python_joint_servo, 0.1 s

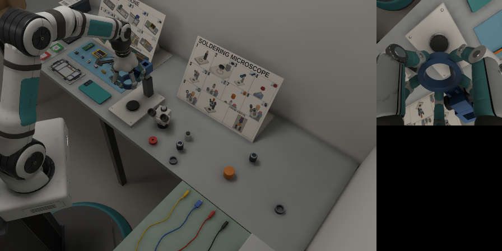R joints -48 25 103 0 52 13, 422 395 942, 2 1 -100, 82 56 2, 63, tips 0 -38 145, 37 -12 146, 24 32 146, -24 32 146, -37 -11 146. Torso joints 637. Base. Camera 386 -641 1930, 17 59 -79, 97 -26 2
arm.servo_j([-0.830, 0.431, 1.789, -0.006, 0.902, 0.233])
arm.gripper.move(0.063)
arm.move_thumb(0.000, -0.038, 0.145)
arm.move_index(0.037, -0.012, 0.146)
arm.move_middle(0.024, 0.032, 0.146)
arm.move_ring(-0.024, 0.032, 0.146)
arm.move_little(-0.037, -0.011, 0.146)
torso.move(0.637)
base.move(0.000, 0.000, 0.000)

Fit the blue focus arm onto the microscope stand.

arm.servo_j([-0.832, 0.434, 1.797, -0.008, 0.885, 0.237])
arm.gripper.move(0.048)
arm.move_thumb(0.000, -0.005, 0.128)
arm.move_index(-0.007, 0.002, 0.118)
arm.move_middle(-0.005, -0.007, 0.116)
arm.move_ring(0.006, -0.005, 0.117)
arm.move_little(0.007, 0.003, 0.117)
